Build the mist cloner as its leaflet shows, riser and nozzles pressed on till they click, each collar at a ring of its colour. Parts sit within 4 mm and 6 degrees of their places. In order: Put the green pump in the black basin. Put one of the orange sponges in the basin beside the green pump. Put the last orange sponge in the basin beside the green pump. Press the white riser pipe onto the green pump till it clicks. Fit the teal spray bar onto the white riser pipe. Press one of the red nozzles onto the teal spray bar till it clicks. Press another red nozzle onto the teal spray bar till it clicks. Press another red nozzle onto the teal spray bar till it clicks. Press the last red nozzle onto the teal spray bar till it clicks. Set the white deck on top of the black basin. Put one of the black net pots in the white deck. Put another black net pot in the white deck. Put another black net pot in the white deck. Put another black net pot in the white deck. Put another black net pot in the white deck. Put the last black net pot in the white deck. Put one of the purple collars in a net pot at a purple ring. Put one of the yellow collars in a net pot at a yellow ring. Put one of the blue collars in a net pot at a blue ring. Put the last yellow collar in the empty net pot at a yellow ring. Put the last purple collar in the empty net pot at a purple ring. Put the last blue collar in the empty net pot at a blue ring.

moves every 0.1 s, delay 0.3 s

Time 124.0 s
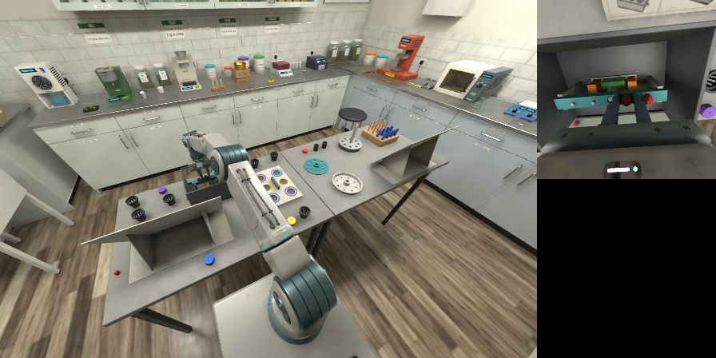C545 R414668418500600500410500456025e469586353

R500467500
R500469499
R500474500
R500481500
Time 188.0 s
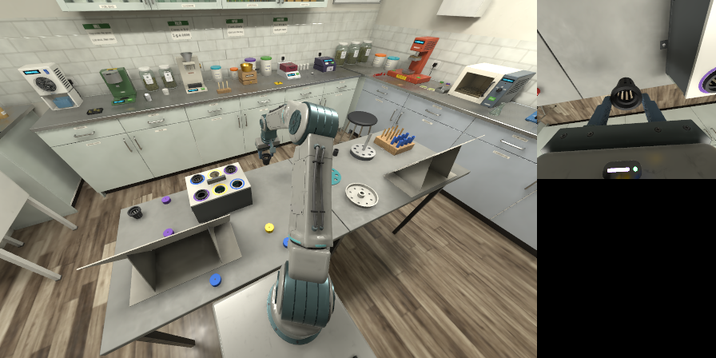C545 R490647435491596525406500466055e522550345

R465491462499497500500
R467492463499497500500
R468493464500497500500
R471495467500498500500
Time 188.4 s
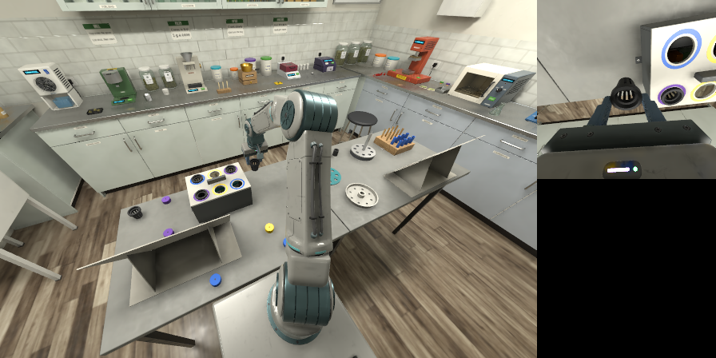C545 R475643419490596524408500462055e516542336

R477501474
R483506480499499501500
R490509489
R496510495500499500500
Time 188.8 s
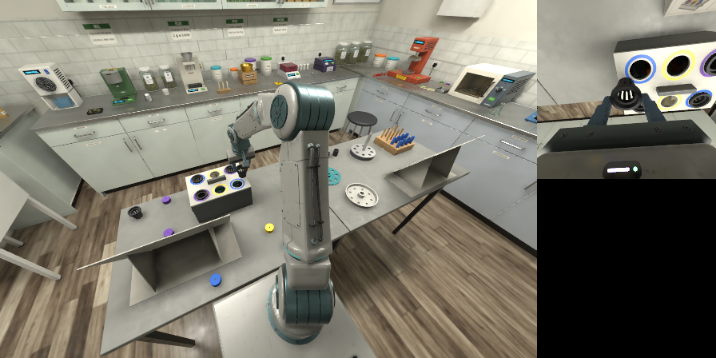C545 R464640405490597524409500459055e512537329

R499507499
hold
R500500500
hold
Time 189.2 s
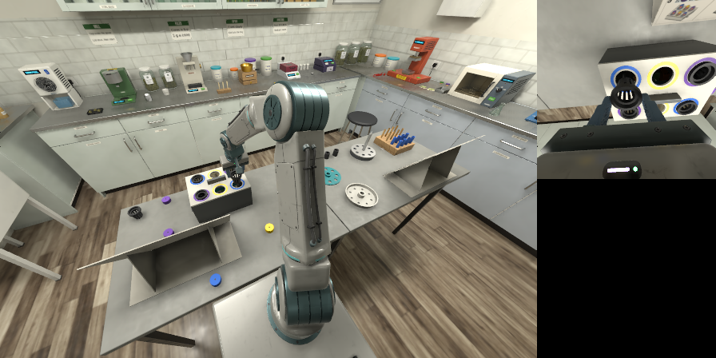C545 R458644399489597523409500458055e509537328

R500501500
R500507500
R501513500
R500519500
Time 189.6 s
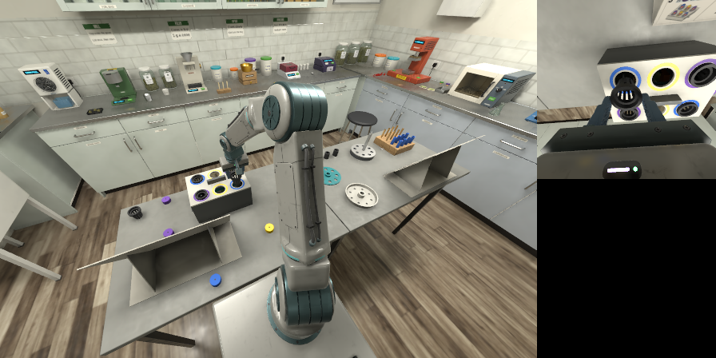C545 R458645400489597523409500458055e509537329

R500522500
R500520500
R500516500
R500511500
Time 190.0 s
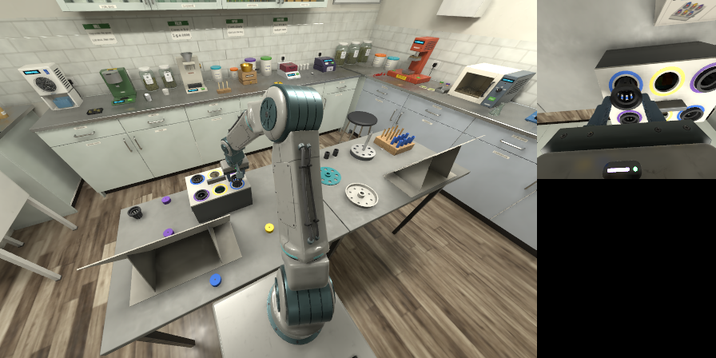C545 R458651399489597523409500458055e507539331

R500507500
R500504500
hold
hold
